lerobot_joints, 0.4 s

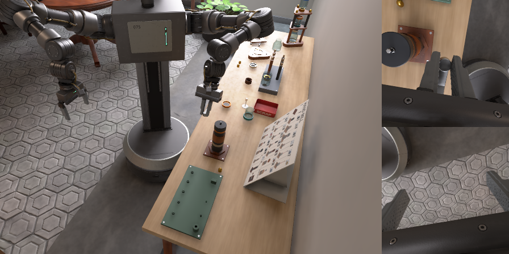R joints -47 136 40 119 -61 18 100, 459 -358 961, 0 0 -100, 83 -56 0, 110. L joints 115 38 -116 117 -57 -1 -47, 539 210 948, 28 -19 -94, -57 -82 0, 16. Torso joints 677. Base. Camera 1429 -26 1764, -70 14 -70, 16 99 3
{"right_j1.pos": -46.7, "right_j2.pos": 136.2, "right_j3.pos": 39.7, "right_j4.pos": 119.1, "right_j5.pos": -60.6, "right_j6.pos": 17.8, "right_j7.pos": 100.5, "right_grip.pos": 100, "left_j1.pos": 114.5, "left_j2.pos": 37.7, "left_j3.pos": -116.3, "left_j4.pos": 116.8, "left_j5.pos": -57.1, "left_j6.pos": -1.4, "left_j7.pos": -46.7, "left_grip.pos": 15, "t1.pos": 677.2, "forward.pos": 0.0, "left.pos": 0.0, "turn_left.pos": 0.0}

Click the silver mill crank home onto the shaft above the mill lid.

{"right_j1.pos": -46.8, "right_j2.pos": 136.3, "right_j3.pos": 39.7, "right_j4.pos": 118.9, "right_j5.pos": -60.6, "right_j6.pos": 17.8, "right_j7.pos": 100.4, "right_grip.pos": 100, "left_j1.pos": 114.9, "left_j2.pos": 41.7, "left_j3.pos": -117.3, "left_j4.pos": 108.0, "left_j5.pos": -57.8, "left_j6.pos": 3.1, "left_j7.pos": -55.3, "left_grip.pos": 0, "t1.pos": 677.2, "forward.pos": 0.1, "left.pos": 0.0, "turn_left.pos": 0.0}
